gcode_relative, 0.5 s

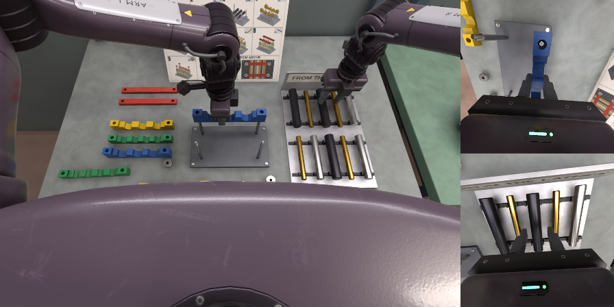R 546 -333 65, 0 1 -100, 0 -100 -1, 42. L 451 23 111, 0 0 -100, 100 1 0, 22. Base. Head 0 68. Camera 114 -2 663, 37 0 -93, 0 -100 0

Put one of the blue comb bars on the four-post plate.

T2 G91 G1 X-0.5 Y0.3 Z-64.2 A0.0 B0.0 C0.0 S0.2
